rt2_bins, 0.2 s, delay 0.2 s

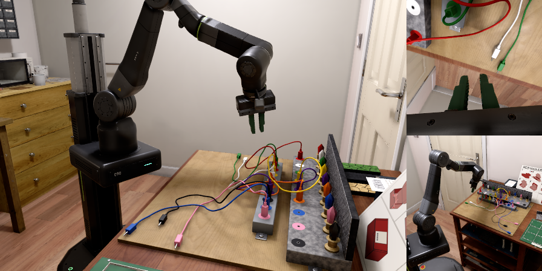R 543 237 131, -13 34 -93, -64 -75 -19, 17. Camera 1119 -547 407, -69 66 -30, 69 73 0

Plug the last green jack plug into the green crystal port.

0 118 120 115 141 151 117 217
